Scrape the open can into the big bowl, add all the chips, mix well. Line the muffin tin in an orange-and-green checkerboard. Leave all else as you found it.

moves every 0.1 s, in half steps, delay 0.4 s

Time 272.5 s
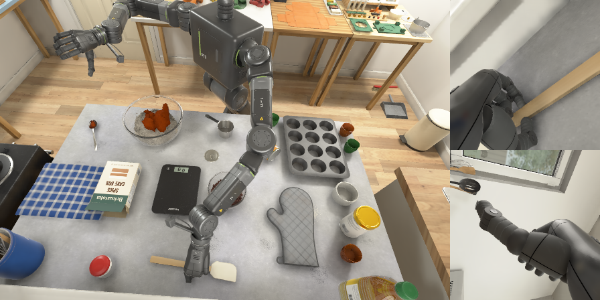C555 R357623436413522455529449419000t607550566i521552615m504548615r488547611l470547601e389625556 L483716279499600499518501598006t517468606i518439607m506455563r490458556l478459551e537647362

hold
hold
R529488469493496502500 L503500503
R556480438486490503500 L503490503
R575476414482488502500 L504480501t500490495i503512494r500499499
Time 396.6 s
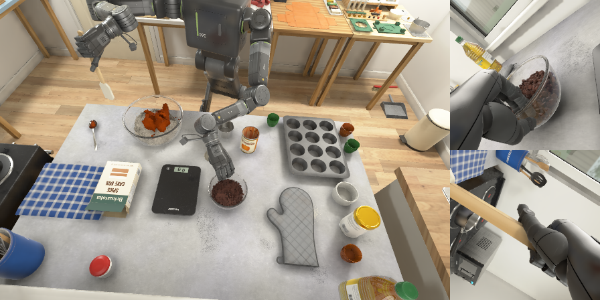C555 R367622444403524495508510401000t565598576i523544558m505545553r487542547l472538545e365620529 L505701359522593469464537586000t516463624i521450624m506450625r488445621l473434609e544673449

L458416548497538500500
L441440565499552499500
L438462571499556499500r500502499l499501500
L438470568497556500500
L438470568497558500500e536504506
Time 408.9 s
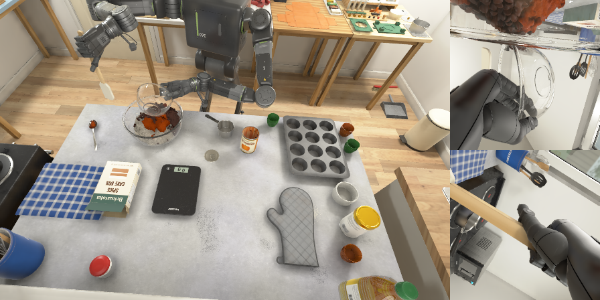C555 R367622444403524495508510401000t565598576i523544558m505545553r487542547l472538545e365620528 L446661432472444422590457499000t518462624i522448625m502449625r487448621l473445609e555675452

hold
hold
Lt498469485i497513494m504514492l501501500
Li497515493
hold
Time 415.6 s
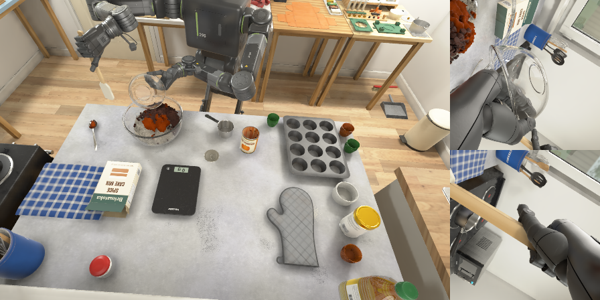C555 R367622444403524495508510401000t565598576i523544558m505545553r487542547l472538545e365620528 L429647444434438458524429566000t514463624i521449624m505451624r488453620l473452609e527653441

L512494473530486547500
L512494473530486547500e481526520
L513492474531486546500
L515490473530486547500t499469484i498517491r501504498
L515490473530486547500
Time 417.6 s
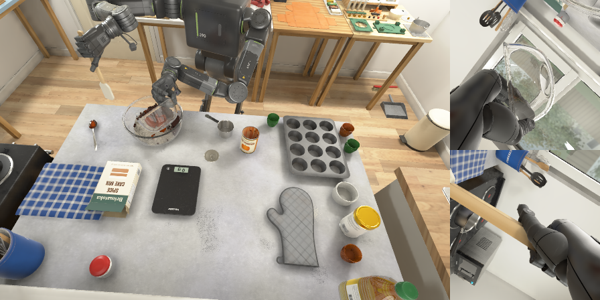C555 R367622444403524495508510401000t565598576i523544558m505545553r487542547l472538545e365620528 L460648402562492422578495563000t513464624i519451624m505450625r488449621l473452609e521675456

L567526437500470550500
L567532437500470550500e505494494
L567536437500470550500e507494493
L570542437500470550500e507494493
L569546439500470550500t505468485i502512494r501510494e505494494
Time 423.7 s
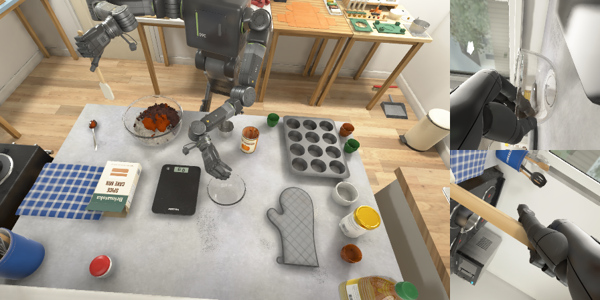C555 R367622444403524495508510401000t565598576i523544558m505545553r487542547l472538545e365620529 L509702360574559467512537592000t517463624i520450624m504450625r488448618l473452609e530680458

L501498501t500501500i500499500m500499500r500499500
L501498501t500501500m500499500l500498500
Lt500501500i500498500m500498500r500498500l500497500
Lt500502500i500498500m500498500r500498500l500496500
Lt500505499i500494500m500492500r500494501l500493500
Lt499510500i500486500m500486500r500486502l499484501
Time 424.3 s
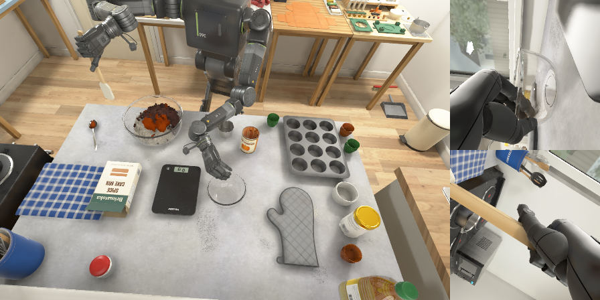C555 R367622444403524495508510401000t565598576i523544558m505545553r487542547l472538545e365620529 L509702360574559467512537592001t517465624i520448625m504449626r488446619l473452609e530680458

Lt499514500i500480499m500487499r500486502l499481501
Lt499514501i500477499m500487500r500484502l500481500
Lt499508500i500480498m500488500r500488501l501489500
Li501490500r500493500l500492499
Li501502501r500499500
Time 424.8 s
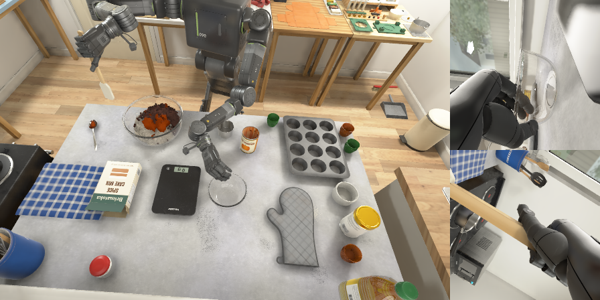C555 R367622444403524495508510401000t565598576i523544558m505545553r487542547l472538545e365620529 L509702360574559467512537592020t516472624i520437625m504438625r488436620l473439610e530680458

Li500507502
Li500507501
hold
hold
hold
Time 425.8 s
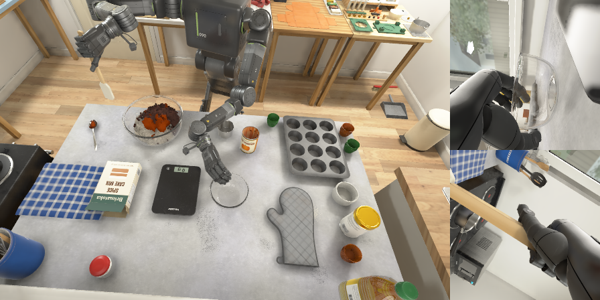C555 R368621444403524499503510401000t565598576i523544558m505545553r487542547l472538545e366619526 L509701360574559467512537592044t515483624i521424625m504424625r488423622l472421609e530680458

R538476503499530501500e571360477 L497436509500504500500
R545492502500538500500e601372463 L489436520507518504500e524496492
R562512495500548500500e634388442 L476436535514536508500e551502493
R576530492500556500500e658414429 L466448548520550511500e561508497
R578544493499556499500e655456429 L466464553523554511500e551512504
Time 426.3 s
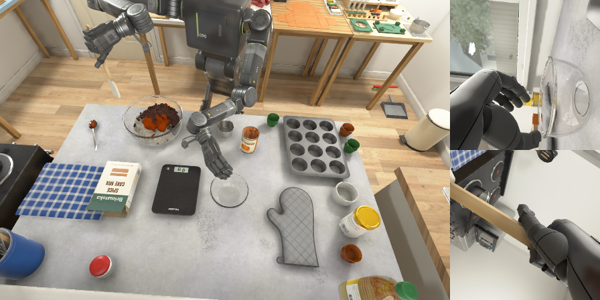C555 R382613443407523529473510404000t565598576i523544558m505545553r487542547l472538545e381594509 L509686359573559466513537592044t515483624i521424625m504424625r488423622l472421609e531678455

R556536496499540499500e612484449 L463470556524554512500e543512507
R524516501 L462470555522554512500
L458470556522554512500
L455470556523556511500
L458474554524556512500
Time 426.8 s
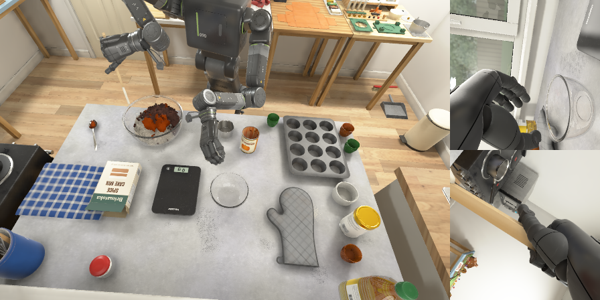C555 R399619442426523564436510423000t565598576i523544558m505545553r487542547l472538545e414576494 L501675369552571452545525586044t515483624i521424625m504424625r488423622l472421609e543680455

L463478551524556512500
L465484549523554513500
L463486548523554513500
L459490549523554513500
L459492549524554512500
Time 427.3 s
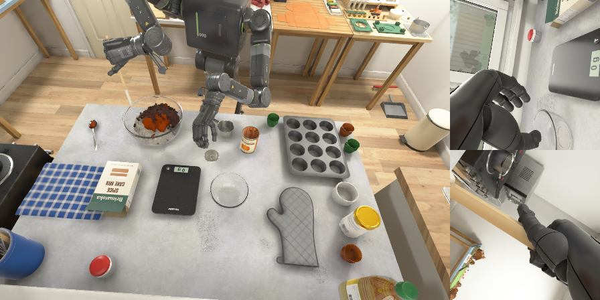C555 R398620442427523565435510424000t565598576i523544558m505545553r487542547l472538545e415576493 L490669382521584450578517560044t515483624i521424625m504424625r488423622l472421609e549679454

L459498549524556512500
L460502548523554513500
L460506548522554512500
L459508549522554512500
R500498503 L458512548523556511500
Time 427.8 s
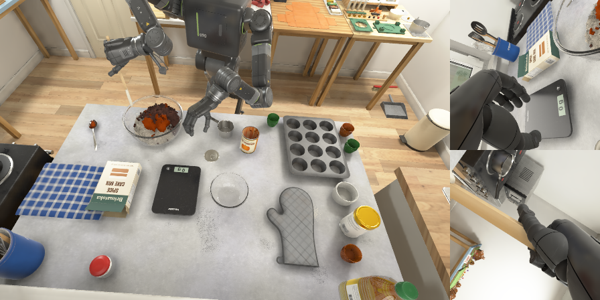C555 R399620442427523565436510424000t565598576i523544558m505545553r487542547l472538545e415576493 L479667394491593464596517521044t515483624i521424625m504424625r488423622l472421609e550677452

L459514546524554512500
L456514547524556512500
L455516548523556513500e461478486
L455516548522556512500e470466480
L457514545520552511500e471460475
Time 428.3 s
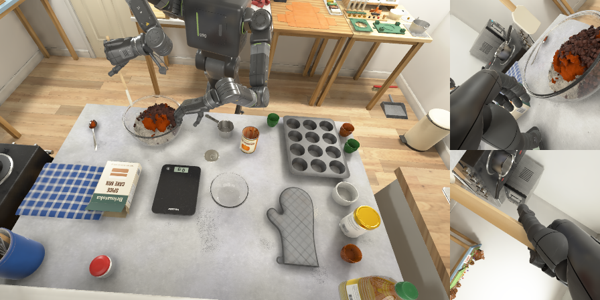C555 R399620442427523565436510424000t565598576i523544558m505545553r487542547l472538545e415576493 L468670407471595492594527480044t515483624i521424625m504424625r488423622l472421609e544675451

L471508533516538507500e477466481
hold
hold
hold
hold
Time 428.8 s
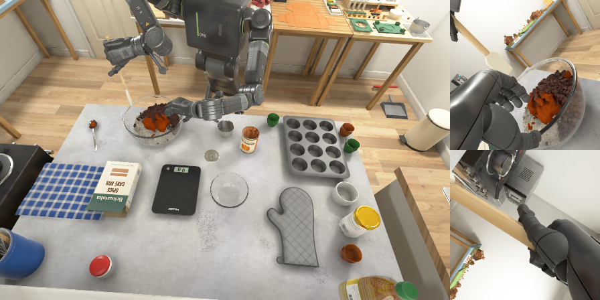C555 R399620442427523565436510424000t565598576i523544558m505545553r487542547l472538545e415576493 L458674418466591523575541448044t515483624i521424625m504424625r488423622l472421609e536668446

hold
L499498501
R499498504 L497500500
R500496506
hold
hold
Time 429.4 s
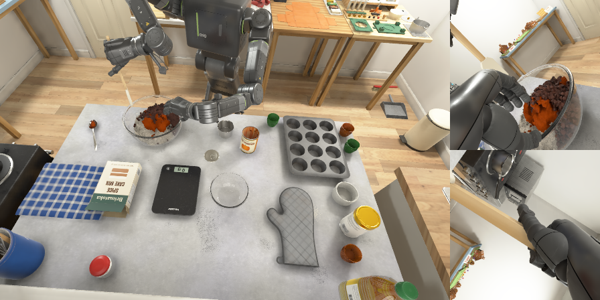C555 R399620442427523565436510424000t565598576i523544558m505545553r487542547l472538545e415576493 L458674419466591524574542448044t515483624i521424625m504424625r488423622l472421609e536667446

hold
L500498503
hold
hold
hold
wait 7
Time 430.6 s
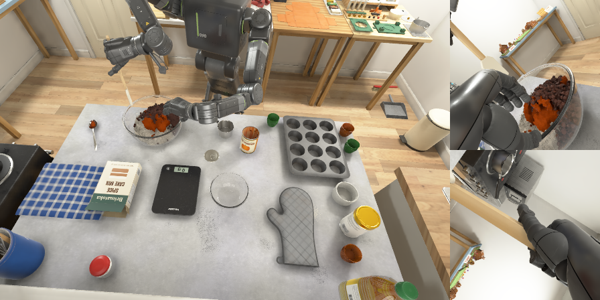C555 R399620443427523565436510424000t565598576i523544558m505545553r487542547l472538545e415576494 L457675418466591524574542448044t515483624i521424625m504424625r488423622l472421609e536667446

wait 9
L497534506t500498500i500502500m500502500r500502500l500502500e511506502
L495568506t500496500i500501500m500501500e514514508
L496580504t501489499i500505500m500503500
L499560501t500498500i500501500m500501500
L500534503t500503500
L500514503
Lt500503500
hold
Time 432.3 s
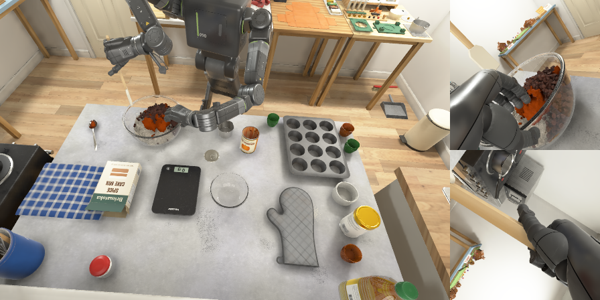C555 R399620442427523565436510424000t565598576i523544558m505545553r487542547l472538545e415576494 L457687419466591524574542448034t516476624i521427625m504426625r488425622l472423609e537670448

hold
hold
hold
L502496504
hold
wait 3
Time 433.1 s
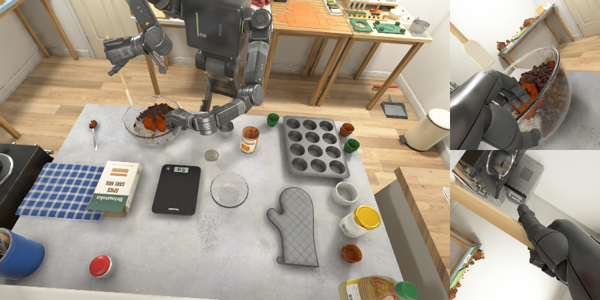C555 R399620442427523565436510424000t565598576i523544558m505545553r487542547l472538545e415576494 L457689419466591524574542448040t515481624i521426625m504426625r488425622l472423609e537671449

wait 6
Lt500498500i500501500m500502500r500502500l500503500
Lt500496500i500504500m500505500r500505500l500506500
Lt500496500
Lt500496500i500504500m500505500r500505500l500505500
Lt500497500i500504500m500505500r500505500l500505500
Lt500497500i500504500m500505500r500505500l500505500
Lt500496500i500504500m500505500r500505500l500505500
Li500504500m500505500r500505500l500505500
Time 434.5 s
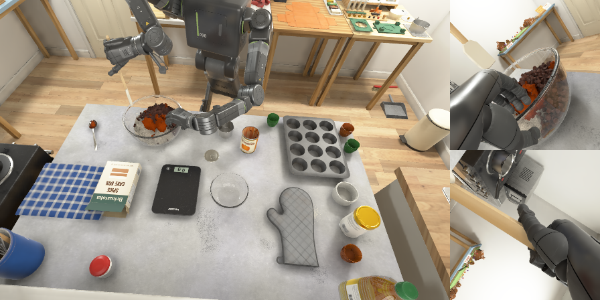C555 R399620443427523565436510424000t565598576i523544558m505545553r487542547l472538545e415576494 L457689419466591524574542448032t515477624i521430625m504431625r488430622l472429609e538671449

Lt500496500i500504500m500505500r500505500l500505500
Lt500496500i500504500m500505500r500505500l500505500
Lt500496500i500504500m500505500r500505500l501505500
Lt500496500i500504500m500505500r500505500l501505500
Lt499496500i500504500m500505500r500505500l500505500
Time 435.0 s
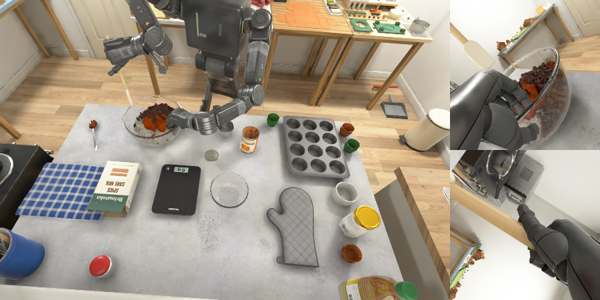C555 R399620443427523565436510424000t565598576i523544558m505545553r487542547l472538545e415576494 L457689419466591524574542448020t515472624i521436625m504438625r488438622l472437609e538671449

Lt499496500i500504500m500505500r500505500l500505500
Lt500496500i500505500m500504500r500505500
Lt500501500i500505500r500503500
Lt500501500i500505500
Lt500492498i500503499m500502499r500503500l500503500
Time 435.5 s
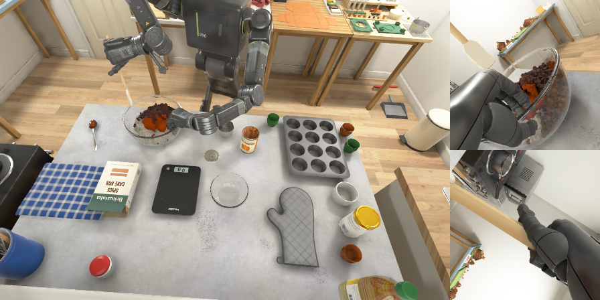C555 R399620443427523565436510424000t565598576i523544558m505545553r487542547l472538545e415576494 L457689419466591524574542448008t515467624i521442625m504446625r488445622l472444609e538671449

Lt502480494i499508496m500504498
Lt502480493
Li499509496m500504498
Lt502479492i499511495m500506497l501502499
Lt502476490i499513494m501507496
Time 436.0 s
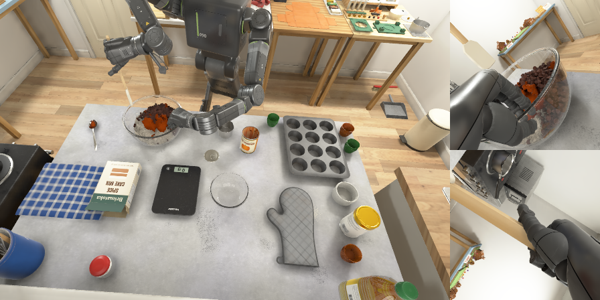C555 R399620443427523565436510424000t565598576i523544558m505545553r487542547l472538545e415576494 L457689419466591524574542448002t515465624i521446626m504450625r488450622l472448609e538671449

Lt503473488i499515494
Lt503470485i500516492m501508495
Lt504467483i500517492m500509495
Lt503467483
hold
L502496504t498467483
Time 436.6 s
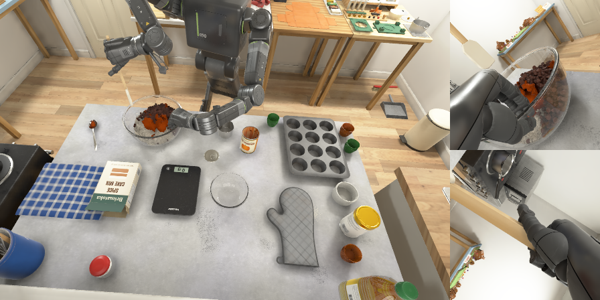C555 R399620442427523565436510424000t565598576i523544558m505545553r487542547l472538545e415576494 L457690419466591524574542447000t516463624i520446625m505450625r488451622l472449609e538671449

R502498504
hold
Lt497467483i492519491l500501500
hold
Lt497467483l501502499
Lt498468484i500516492m502509495l502503499
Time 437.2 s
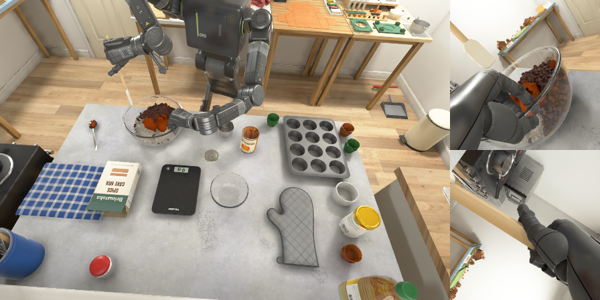C555 R399620443427523565436510424000t565598576i523544558m505545553r487542547l472538545e415576494 L457689419466591524575541448000t520463624i528446625m503452624r488452622l474450609e538671449

hold
hold
Lt498469484i503515493
hold
hold
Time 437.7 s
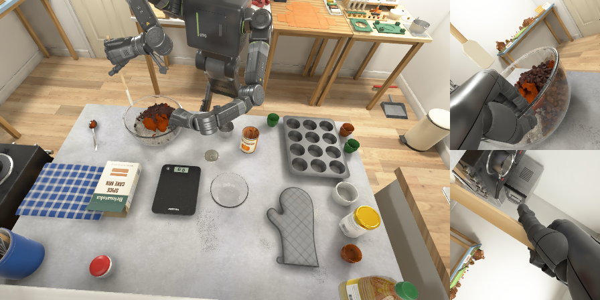C555 R399620442427523565436510424000t565598576i523544558m505545553r487542547l472538545e415576494 L457690419466591524574541447000t518462624i517448624m503451625r488452622l473449609e538671448

Lt496469484l501503499
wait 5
Lt495469484m501510494l501503499
hold
hold
hold
Lt494469484m500509494
hold
hold
hold
hold
Lt493469484m501510494
hold
hold
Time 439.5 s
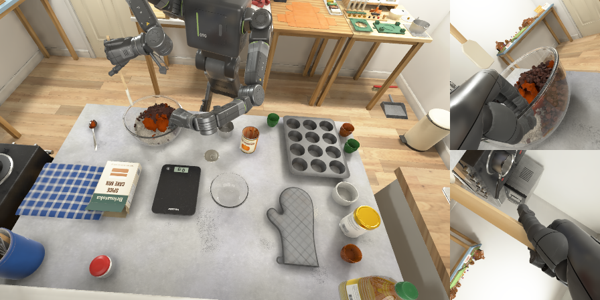C555 R399620442427523565436510424000t565598576i523544558m505545553r487542547l472538545e415576494 L457690419467591524574541447000t517462624i518448624m504451624r488452622l472450610e538671448

hold
hold
Lt492469484m503511494l501503499
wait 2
Lm500509494
R497518503
R497560503
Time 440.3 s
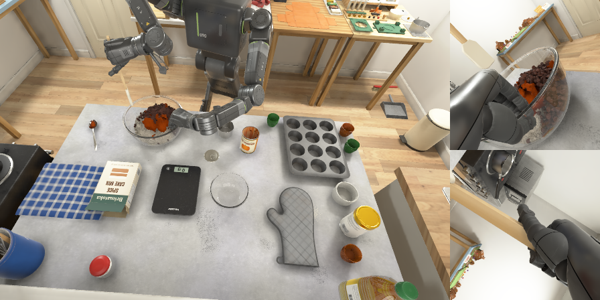C555 R399620442427523565436510424000t565598576i523544558m505545553r487542547l472538545e415576494 L457690419467591524574541447000t516462624i518448624m504451625r488452622l471450610e538671448

R494590503500500503500 Li502513494
R494588503502500510500e506546467
R497580503503498514500
R510586501502498513500 Lt491468483i498510496m497509495l501503498
R517594502500500503500 Li497509496l501503498
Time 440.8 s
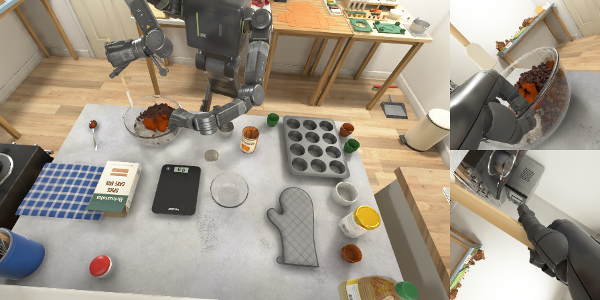C555 R399627442427523565436510424000t565598576i523544558m505545553r487542547l472538545e414581491 L457690419466591524574541447000t516462624i519448624m507450625r488452622l471450610e538671448

R514584502498500496500
R509566503497500489500e501536484 Li498512494m499510494l503504498
R510548501497500483500 Lt492469484i499514494l504505498
R510536501497500477500
R504528501498500473500
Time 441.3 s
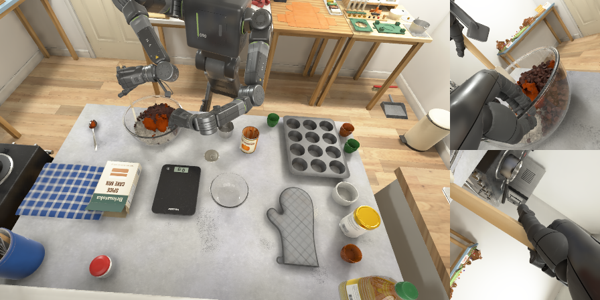C555 R400649442426517565435507424000t565598576i523544558m505545553r487542547l472538545e416594482 L457690419466591524574541447000t516462624i521446625m505450625r488452622l472450609e538671448

R513522501498500470500
R538520495498498473500
R562512490499498480500l499501499 L490496505500500503500
R576498486
R576472486503496491500 Lt492467483i499511495l503503499
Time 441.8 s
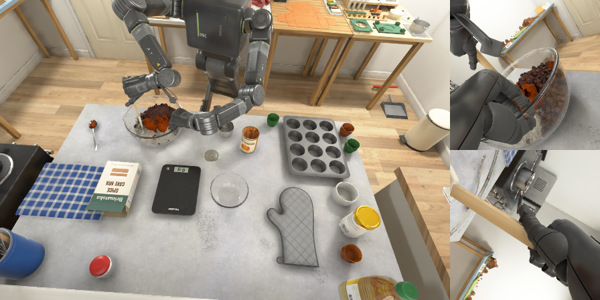C555 R402658442430531564436512424000t563598576i523544559m505545553r487542547l472538545e413596483 L458690419467591524574541447000t515463624i521447625m502451624r488452622l472450609e538671448

R572434488504496496500l500502499
R563402491504496498500e561442508
R562386493503496500500e574426518
R547396497e560432521
R520426502501498490500
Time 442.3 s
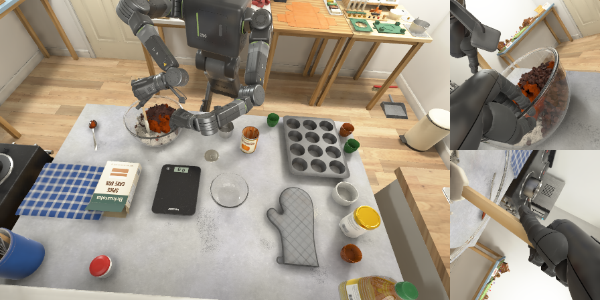C555 R416657438432535564436514424000t563598576i523545561m506545554r488541547l472537545e422597479 L458690418467591525574541447000t515463624i521447625m502452624r488452622l472450609e538671448

R489478506498498479500e465488511 Lt493468483i500513494l503504498
R466550509495498462500e419522504
R466598509492498454500e409540500
R486614506492500456500e435548493 Li499512495l502504498
R516594501e480552481
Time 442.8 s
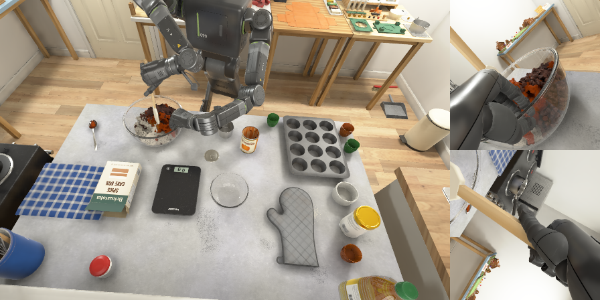C555 R427636436431534564437515424000t565597576i523544559m506545554r488541547l472537544e431584483 L458690419466591524574542447000t515462624i520447625m502451624r488452622l472450609e537671448

R538568497503500503500e526560467
R547536494506500525500e561562459
R544516494510498539500e582552462
R532506498511498544500e597528473
R514498502514498546500e607508483
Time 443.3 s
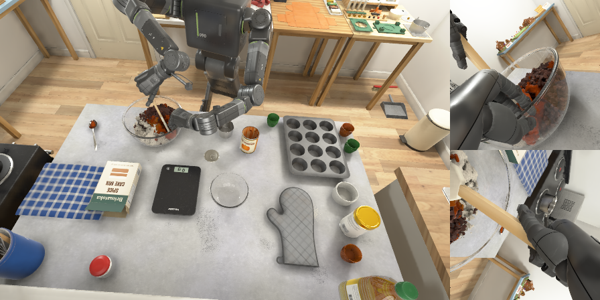C555 R424658437443555561443527422000t565598576i523544559m506545554r488541547l472537544e419595481 L457690419467591524574541447000t515463624i522446625m502451624r488452622l472451609e538671448

R495494506514500546500e593504492
R478496509514500546500e572512494 Lm503510494
R461492512514500538500e537510496
R443484520512500525500e493498499
R430462522507502513500e456476508 Lt492470484i498514494
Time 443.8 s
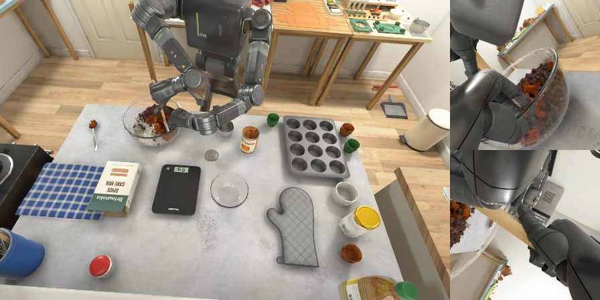C555 R431659435430532563437513423000t566598575i523544558m505545553r487541547l472538545e439600476 L457690419466591525574542447000t515462624i522446625m502451624r488452622l472451609e537671449

R429430523506502503500e437452520
R434402520504502498500e434438532
R440388517501500496500e436434539
R435400499498500496500e440454534
R415420464496502496500
